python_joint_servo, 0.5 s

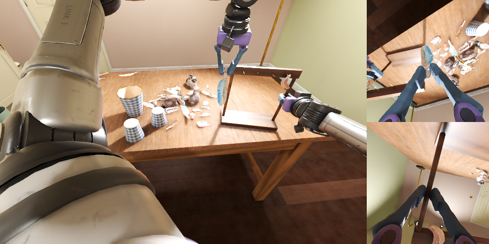R joints 87 -18 -120 31 -140 7 -103, 737 193 143, 73 60 -32, -63 77 0, 11. L joints -43 134 49 92 112 -84 76, 523 346 268, 11 9 -99, -67 75 0, 10. Torso joints 145. Camera 94 63 481, 48 56 -67, 76 -65 0
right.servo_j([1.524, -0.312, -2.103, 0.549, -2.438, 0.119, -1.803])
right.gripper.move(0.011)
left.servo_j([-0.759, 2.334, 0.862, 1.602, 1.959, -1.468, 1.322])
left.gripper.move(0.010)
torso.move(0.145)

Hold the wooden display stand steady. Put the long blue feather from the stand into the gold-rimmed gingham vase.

right.servo_j([1.524, -0.312, -2.104, 0.549, -2.437, 0.120, -1.803])
right.gripper.move(0.000)
left.servo_j([-0.473, 1.955, 0.731, 1.916, 1.684, -1.610, 1.356])
left.gripper.move(0.009)
